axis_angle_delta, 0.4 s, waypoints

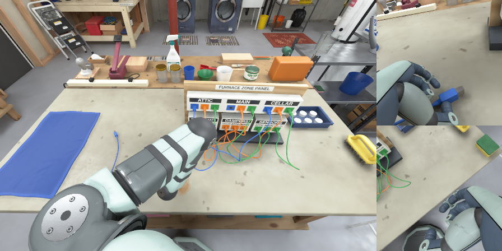R 464 -333 347, -20 80 -57, 58 -38 -72, 20, tips 14 17 90, 14 62 92, 5 37 62, -8 34 56. L 379 310 11, 53 -22 -82, -37 -93 0, 16, tips 14 -19 90, 14 -59 91, 5 -37 62, -8 -34 55. Base. Head 31 49. Camera 121 39 677, 56 34 -75, 52 -86 0

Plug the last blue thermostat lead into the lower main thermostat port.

right position: 0.0 0.0 0.0; gripper: 2.0; thumb: 0.0 0.0 0.0; index: 0.0 0.0 0.0; middle: 0.0 0.0 -0.1; ring: 0.0 0.0 0.0
left position: 0.1 0.0 -1.2; rotation: 0.07 0.37 0.93 0.4; gripper: 1.6; thumb: 0.0 0.0 0.1; index: 0.0 0.0 0.0; middle: 0.0 0.0 -0.1; ring: 0.0 0.0 0.0
base: 0.0 0.0 0.0
head: -0.1 0.0
